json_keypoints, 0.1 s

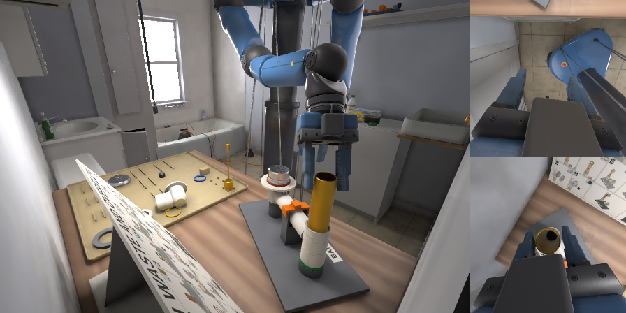R 690 168 1069, 50 9 -86, 19 -98 0, 47. L 308 155 970, 11 -3 -99, -64 -77 -5, 70. Base. Camera 1064 120 1268, -88 -28 -39, -30 95 -1
{"right": {"points": [630.3, 156.8, 1173.1, 683.4, 200.8, 1069.4, 696.2, 135.3, 1069.6]}, "left": {"points": [294.6, 158.2, 1089.5, 279.6, 120.3, 968.0, 337.1, 189.4, 972.7]}, "base": [0.0, 0.0, 0.000]}

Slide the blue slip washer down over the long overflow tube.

{"right": {"points": [630.1, 156.1, 1181.7, 682.8, 202.4, 1077.9, 696.6, 132.0, 1078.3]}, "left": {"points": [294.3, 158.0, 1089.6, 279.4, 120.2, 968.1, 336.9, 189.2, 972.8]}, "base": [0.0, -0.1, 0.000]}
